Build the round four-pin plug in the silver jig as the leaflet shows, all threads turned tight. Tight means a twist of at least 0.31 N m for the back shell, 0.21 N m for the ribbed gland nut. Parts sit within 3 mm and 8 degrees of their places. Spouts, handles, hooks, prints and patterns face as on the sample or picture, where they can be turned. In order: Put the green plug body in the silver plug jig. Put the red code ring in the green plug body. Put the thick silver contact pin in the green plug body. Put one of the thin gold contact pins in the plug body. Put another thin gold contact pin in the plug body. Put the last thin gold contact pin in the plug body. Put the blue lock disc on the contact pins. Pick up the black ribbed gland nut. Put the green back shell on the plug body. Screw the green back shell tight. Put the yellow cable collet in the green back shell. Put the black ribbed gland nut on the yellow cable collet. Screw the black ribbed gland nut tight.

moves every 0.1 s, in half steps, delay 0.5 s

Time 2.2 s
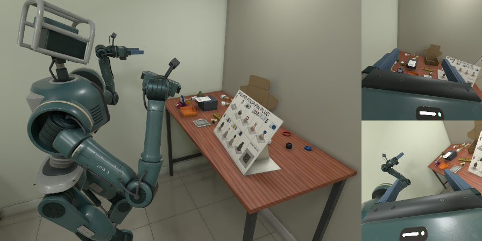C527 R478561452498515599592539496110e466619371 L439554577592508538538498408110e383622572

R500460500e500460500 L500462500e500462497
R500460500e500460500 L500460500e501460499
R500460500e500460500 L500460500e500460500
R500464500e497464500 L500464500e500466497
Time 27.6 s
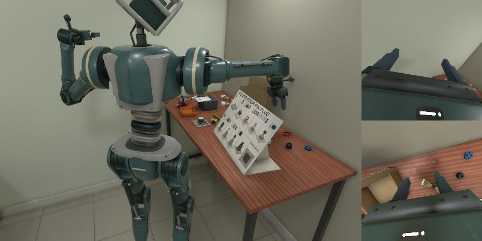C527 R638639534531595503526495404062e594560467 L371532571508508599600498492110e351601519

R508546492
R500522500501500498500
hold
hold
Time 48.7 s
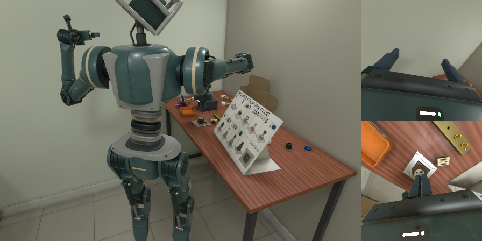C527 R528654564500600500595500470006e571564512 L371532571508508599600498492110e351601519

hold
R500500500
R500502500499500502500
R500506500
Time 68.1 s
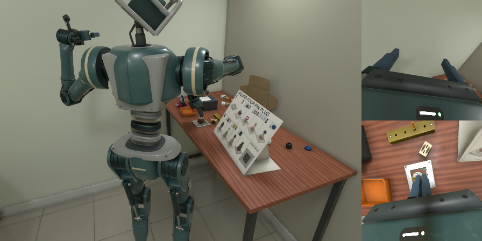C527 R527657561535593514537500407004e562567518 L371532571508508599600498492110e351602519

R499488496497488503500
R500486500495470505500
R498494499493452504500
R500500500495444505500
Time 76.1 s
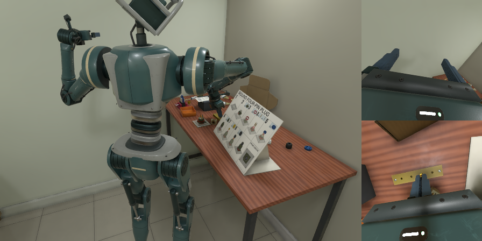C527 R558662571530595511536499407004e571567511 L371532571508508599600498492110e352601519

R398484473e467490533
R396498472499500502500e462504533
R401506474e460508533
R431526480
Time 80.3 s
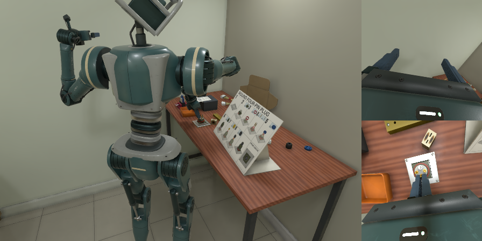C527 R522661562531594512537499407007e558568521 L371532571508508599600498492110e351602519

R500464500
R507436496500502500500
R516418488500504500513
R537408479500506500500
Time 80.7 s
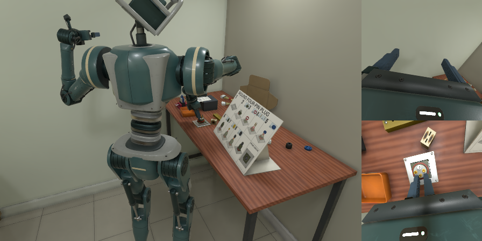C527 R522661561530595511537499407012e559568521 L371532571508508599600498492110e352601519

R554410469498510499522e556440453
R561410464498512501500e556442444
R561412464498512499516e553448440
R563410465498512499500e548450436
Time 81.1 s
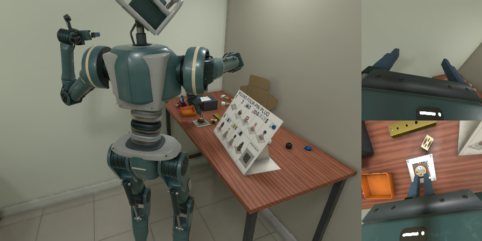C527 R524646560530595511535500406020e563560518 L371532571508508599600498492110e352601519

R564412463498512499500
R564412463498512499500
R564414461498512499500
R571422459498512499500
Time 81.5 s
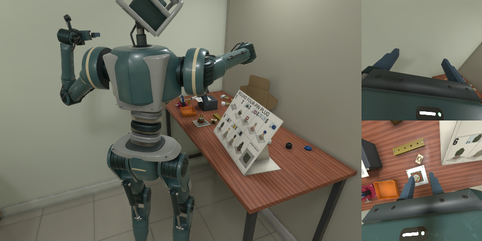C527 R536629554530595508528500404046e575548507 L371532571508508599600498492110e351601519

R580434455498512499500
R590456449499514498500
R595474445499514498500
R600488444499512498500e525526405
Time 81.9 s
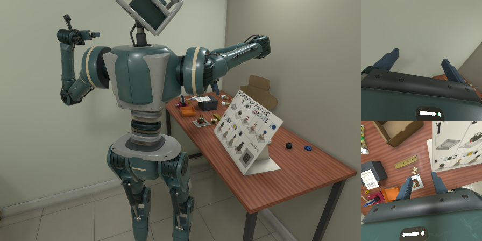C527 R549610546531595505520499402049e584541491 L371532571508507599600498492110e352601519

R602496444500512500500e516526407
R602502442501512498500
R600502442499512498500
R600500444499512498500
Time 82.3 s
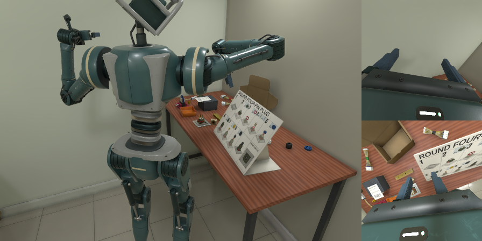C527 R568599535532595502510498401049e591542472 L371532571508507599600498492110e352601519

R600500444499512498500
R600502442499512498500
R600502442501512498500
R600510444501512498500
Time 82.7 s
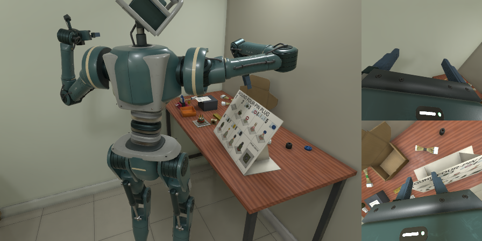C527 R592599522533595498501498400049e594550453 L371532571508508599600498492110e351601519

R597522447499512496500
R589544451499512496500
R580562455501512496500
R570580461501512498500
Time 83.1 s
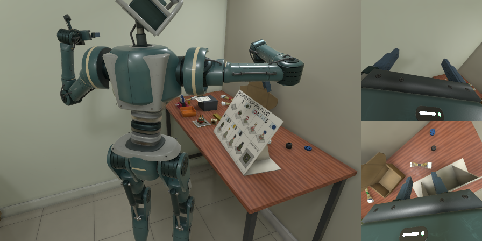C527 R611599511533594496493498400049e593557440 L371532571508508599600498492110e351601519

R561590466499512496500
R555594471499512496500
R555596473501510496500
R555596471501510496500
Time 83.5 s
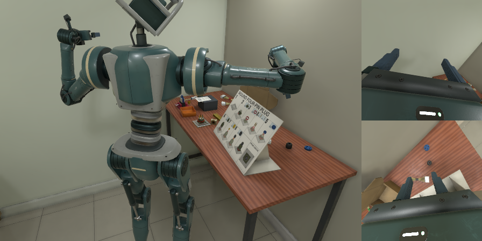C527 R630607501534594493484498401049e591561433 L371532571508508599600498492110e351601519

R555594471501512496500
R555594473501512496500
R553594473501510496500
R552592475501510496500e511514569 Le501500498
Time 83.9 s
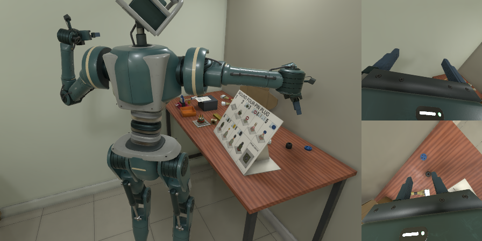C527 R643627494535593489476498403049e591561434 L371532571508508599600498492110e351601519

R547588479501508496500e505528574
R528578487501506498500e499532560
R511552497
R499524502
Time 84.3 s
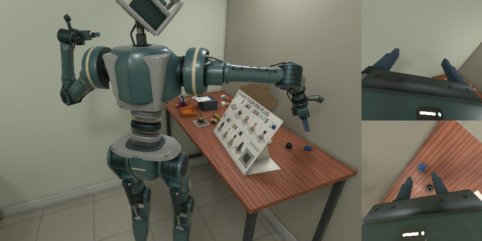C527 R654647487536592486467499405049e593560444 L371532571508508599600498492110e351601519

R498508501
hold
hold
R496514509499500502500
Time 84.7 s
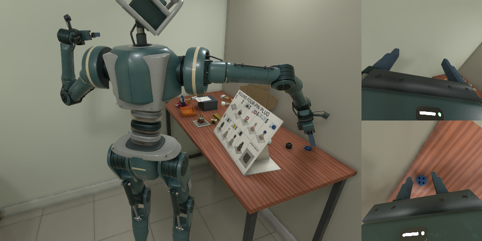C527 R661663483537592484463499407049e594566456 L371532571508508599600498492110e351601519

R492528514
R493534513
R497532505
R499520502
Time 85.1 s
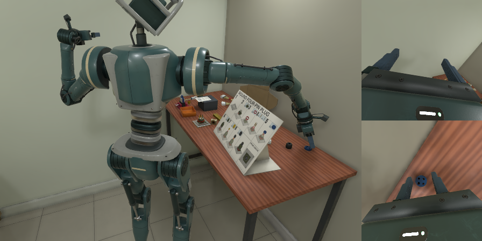C527 R661664483537592485463499407049e594566457 L371532571508508599600498492110e351601519

hold
hold
R500500500500500500476
hold
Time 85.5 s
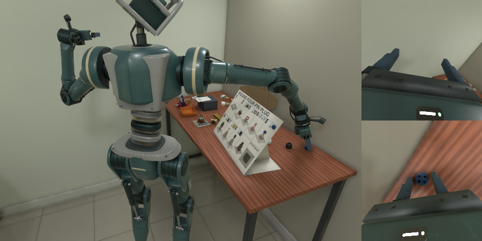C527 R659671485536592484463498407049e593570462 L371532571508508599600498492110e351601519

hold
hold
hold
R500500500500500500492
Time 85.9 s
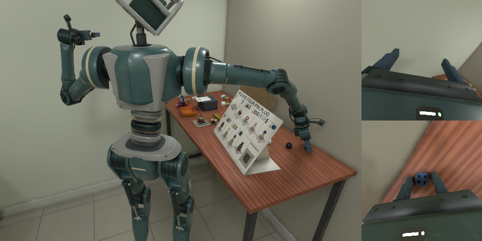C527 R660671485536592484463499407043e593571462 L371532571508508599600498492110e351601519

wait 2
R501484498
R498464499498498501500
R484436506490482506500
R467418516483464510500
R455408523477450515500
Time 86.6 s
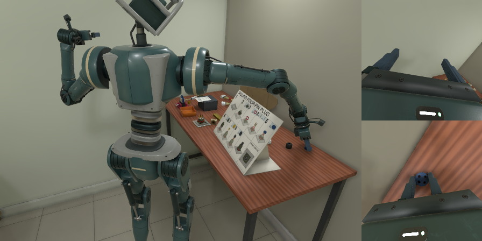C527 R660671485536592484463499407033e593571462 L371532571508508599600498492110e351601519

R447408527473442518500
R445408529472438520500
R445408529472436520500
R445408529474434520500
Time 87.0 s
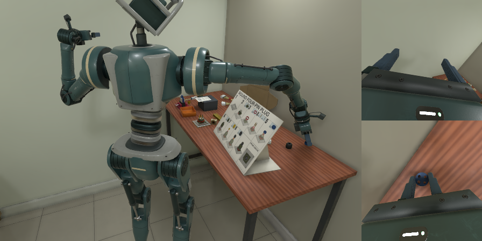C527 R655656488534592483481489402033e594563454 L371532571508508599600498492110e351601519

R444408531474434522500
R444410531474434522500
R444410531475434522500
R444408531477436523500
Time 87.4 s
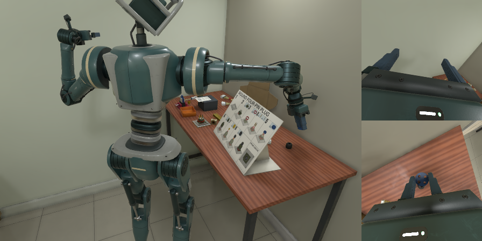C527 R645639493531593480522473406033e594559444 L371532571508508599600498492110e351601519

R442408532477436523500
R439414534477434523500
R436424537477432523500
R429442541479434523500e502478540
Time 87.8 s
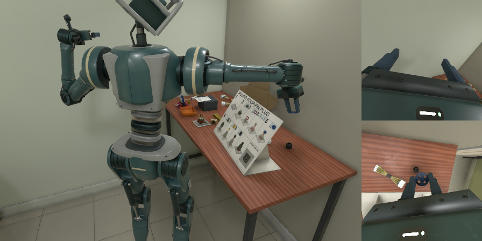C527 R634619500528593478567465434033e593558442 L371532571508508599600498492110e351601519

R421460547481434524500e502474548
R412478551481434524500
R405492555483434525500
R402498557483434525500
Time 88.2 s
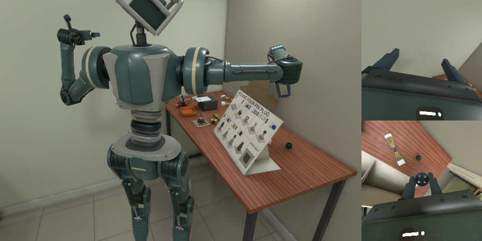C527 R621601507524594475594471480033e594555447 L371532571508508599600498492110e351601519

R404500557485434527500
R404500559487436527500
R402500559487436526500e483474574
R402500557487434526500e476462574
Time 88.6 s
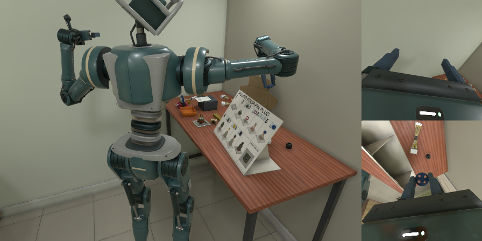C527 R603595518520594472595488530033e594550458 L371532571508508599600498492110e351601519

R402498557488434528500e470460575
R404500557490436528500e466468576
R404500557490436528500
R402502557490436528500
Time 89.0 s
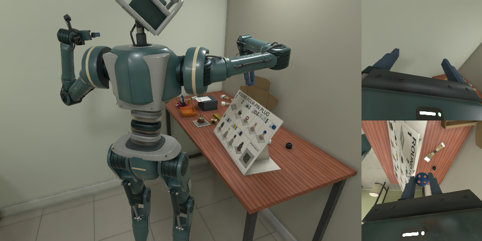C527 R579595531516594470564513575033e592547474 L371532571508508599600498492110e351601519

R402504557492434529500e451488576
R412516551492434529500e451492568
R424532544494434530500e457510559
R439558536494434530500
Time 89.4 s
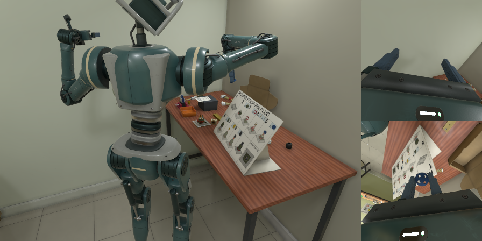C527 R561595542511594469524528593033e584540490 L371532571508508599600498492110e351601519

R453578529494434530500
R463594523496434532500
R468604518496434532500
R471608517498434531500
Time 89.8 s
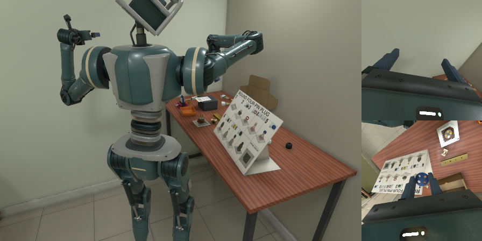C527 R542599553506594467472534590033e574540505 L370532571508508599600498492110e351601519

R471606517498436531500
R471606517500436531500
R473604516500438531500
R481592509500456523500
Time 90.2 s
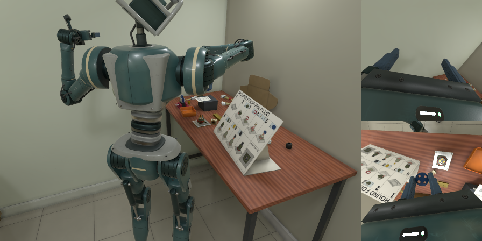C527 R532621558500593464422523559033e569552513 L371532571508508599600498492110e351601519

R490576506501476511500
R497554503
R499538502
R500520500500500500500
